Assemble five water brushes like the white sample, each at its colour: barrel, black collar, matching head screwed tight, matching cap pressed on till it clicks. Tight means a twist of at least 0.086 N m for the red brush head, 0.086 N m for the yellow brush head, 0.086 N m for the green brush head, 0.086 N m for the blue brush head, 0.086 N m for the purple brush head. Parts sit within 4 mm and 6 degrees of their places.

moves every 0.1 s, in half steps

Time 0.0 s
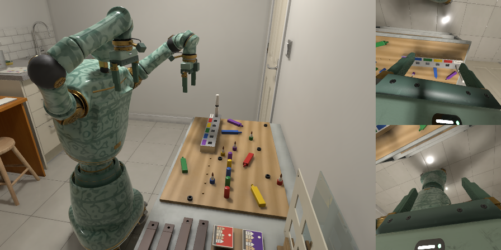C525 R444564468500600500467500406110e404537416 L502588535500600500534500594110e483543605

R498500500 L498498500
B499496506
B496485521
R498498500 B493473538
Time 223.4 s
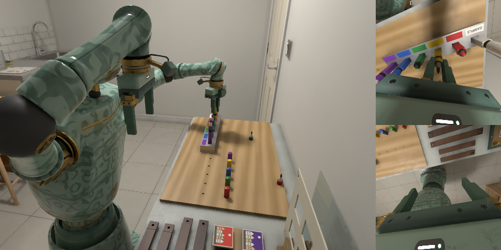C525 R471564388500600500480500402110e438537331 L533616530500600500576500565018e472575566

L500498500502610498500
L500500500502612500500
L500500500502610500500
L500500502500610498500
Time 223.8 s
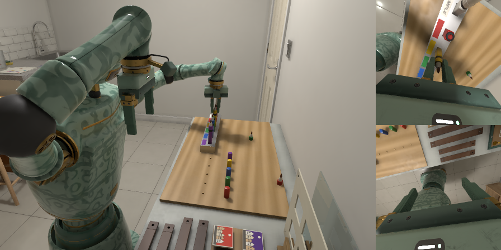C525 R471564388499600500480500402110e438537331 L533617530500600500600500498018e472577566

L500500502500612498500
L500498500500612498500
L500498500502612498500
L500500500500608498500
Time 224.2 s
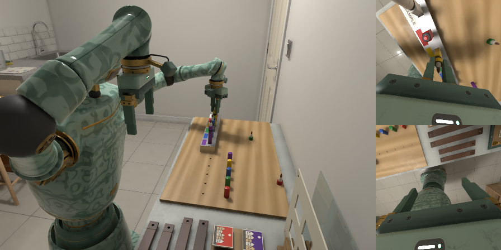C525 R471564388499600500480500402110e438537331 L534617530500600500557500418018e473580566

L498500500500608498500e502504500
L498498500500610498500
L500498500500612498500
L500500500502612500500
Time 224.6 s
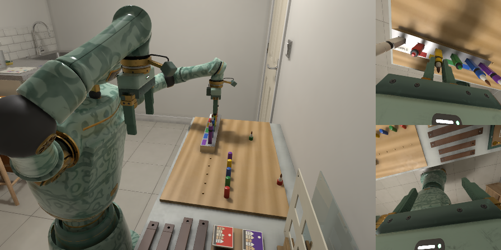C525 R471564388499600500480500402110e438537331 L533617530499600499478499402018e473582566

L500500500502610500500
L500500500500610498500
L498500502500610498500
L498500502502586498500
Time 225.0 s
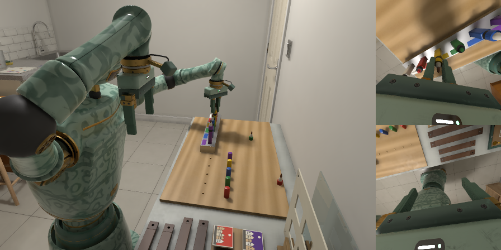C525 R471564388500600500480500402110e438537331 L533617530500600500414499449018e474584566

L500498500502540500500
hold
hold
hold
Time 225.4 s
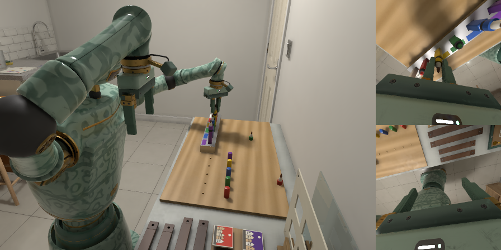C525 R471564388499600500480500402110e438537331 L533617530499600500409499458018e475585565

L500500500500500498512
hold
hold
L498498500
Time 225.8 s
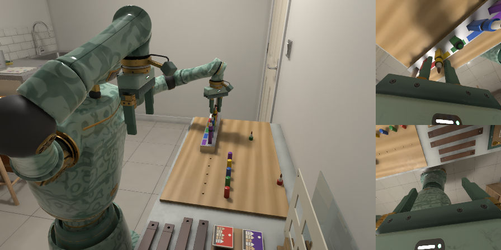C525 R471564388499600500480500402110e438537331 L534617530500600500409500458030e475585565

L498498500500476500500
L498498500500432500500
L498498500498400500500
L498498500498390500500
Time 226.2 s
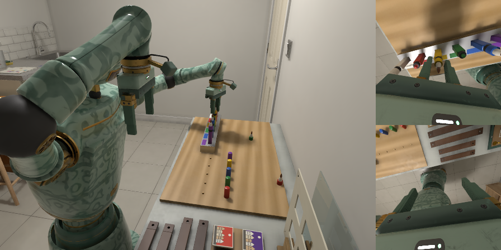C525 R471564388499600500480500402110e438537331 L533617530500600500444500417030e474584566

L500498500500388500500e498482500
L500500500500390500500
L498498500498390500500
L498500500498390500500
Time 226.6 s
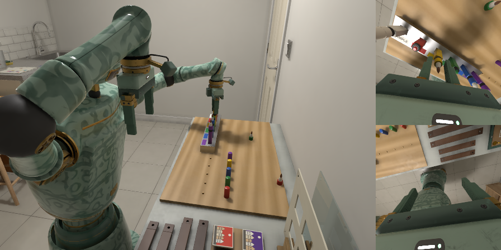C525 R471564388500600500480500402110e438537331 L533617530500600499524499403030e473581566

L500498500500388500500
L500498500500390502500
L498498500500390500500
L498500500500390500500
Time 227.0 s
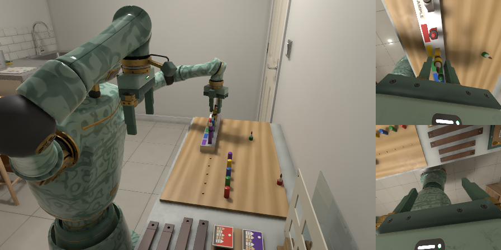C525 R471564388499600500480500402110e438537331 L533617530500600500588500453030e473579566

L498500500498390500500
L500498500498390500500e498486500
L500498500500390500500
L498498498500390500500
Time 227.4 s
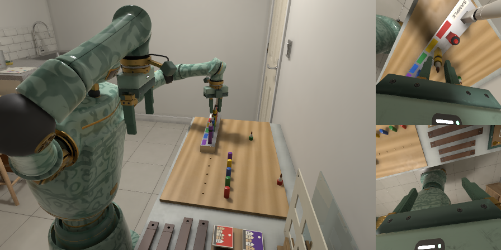C525 R471564388500600500480500402110e438536331 L533617530501600500594499534030e472577566

L498500500498392502500
L500498500498390502500
L500498500500388500500
L498498500500390500500
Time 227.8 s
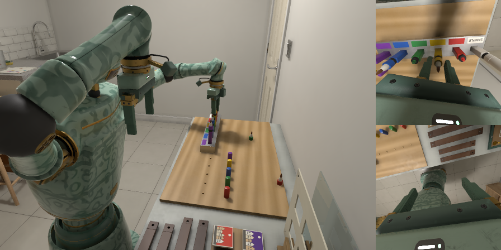C525 R471564388499600500480500402110e438537331 L534617530500600500539499592030e472575566

Re500502500 L498498500498388500500e496484500
L500498500498390500500
L500498500500390500500
L498500500500390502500
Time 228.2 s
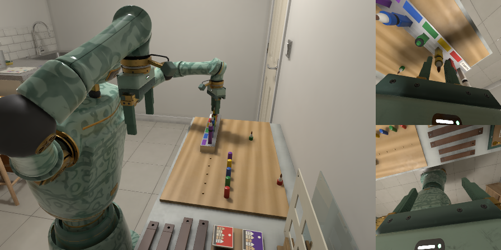C525 R471564388499600500480500402110e438537331 L534617530500600501458499591030e471572566

L498500500498390500500
L498498500500388500500
L498498500500414500500
L500498498500458500500
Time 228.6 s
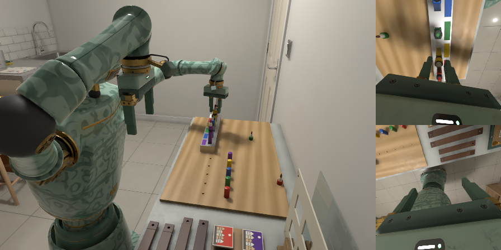C525 R471564388499600500480500402110e438537331 L534617530500600501410500543030e471570566

hold
hold
L498498500500502500481
hold
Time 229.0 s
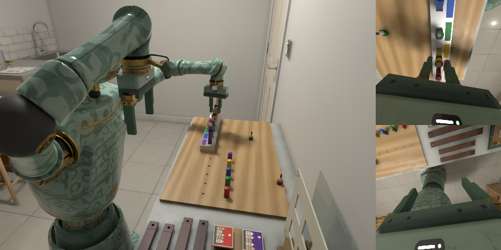C525 R471564388499600500480500402110e438537331 L534617530499600501409499542019e471570566

hold
hold
L498500500500506500500
L498500500500546500493
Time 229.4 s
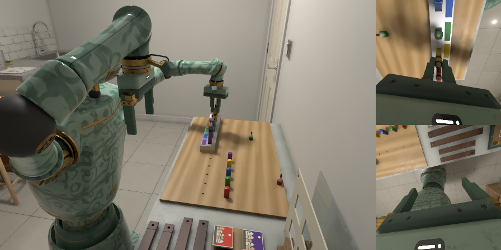C525 R471564388499600500480500402110e438537331 L533617530500600501410499543018e471570566

L500500500500588498500
L500500502500606500500e500504500
L500500502500608500500
L500500500502610498500
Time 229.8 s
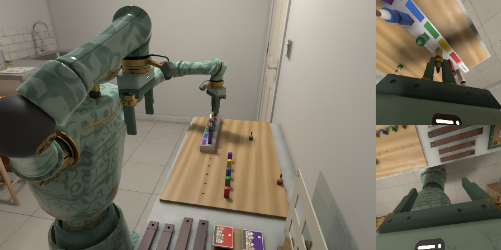C525 R471564388499600500480500402110e438537331 L534617530500600500471500596018e471572566

L500500500502612498500
L498500500502612500500
L498500502500610500500
L500500502500608500500
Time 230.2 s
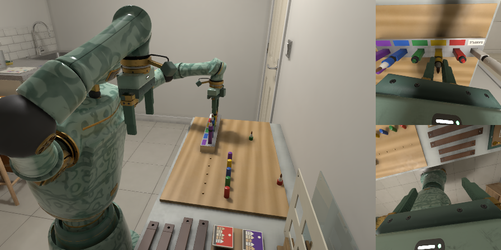C525 R471564388500600500480500402110e438537331 L533617530500600499552501585018e471575566

L500500500502610498500
L500500500502612498500
L500500500502610498500
L500500502502610498500
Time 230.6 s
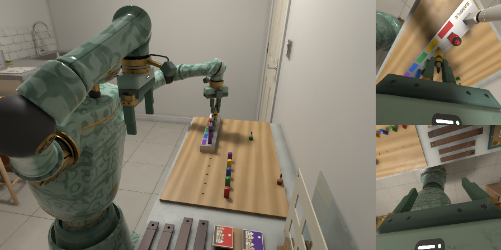C525 R471564388500600500480500402110e438537331 L533617530500600500598500519018e472577566

L500500502502610498500e498502502
L500500500500610498500
L500500500500610498500
L500500500500612498500
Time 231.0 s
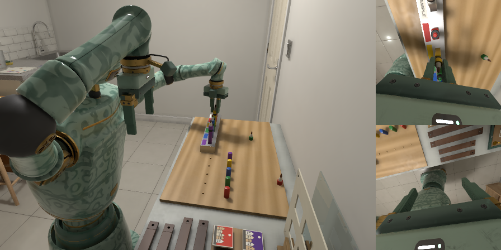C525 R471564388500600500480500402110e438537331 L533617530500600499580500440018e473578566

L500500500500612498500
L500500500502610498500
L500500500502610498500
L498500500500612500500
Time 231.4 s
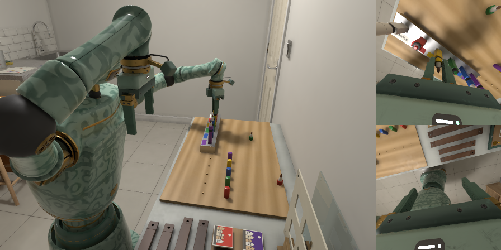C525 R471564388500600500480500402110e438537331 L534617530500600500509500400018e473581566

L498500500500612500500
L498500500500610500500
L500500500502610500500
L500500500500612498500e504506498
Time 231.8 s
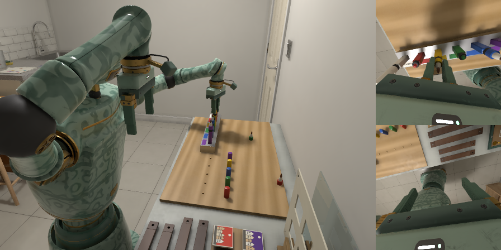C525 R471564388500600500480500402110e438537331 L534617530499600500432500426019e474584566

L500500500500604498500
L498500502500564500500
L498500502500524500500
hold
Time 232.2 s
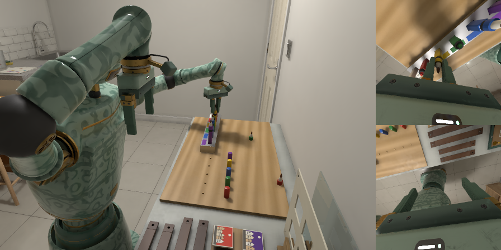C525 R471564388499600500480500402110e438537331 L533617530500600500409499458018e474584566

hold
L500500500502500500520
hold
hold
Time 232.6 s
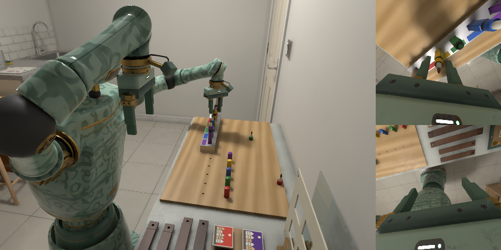C525 R471564388499600500480500402110e438537331 L534617530500600500409500458038e474584565

L498498500
L498492500
L500468498500494500500
L502442494498488500500
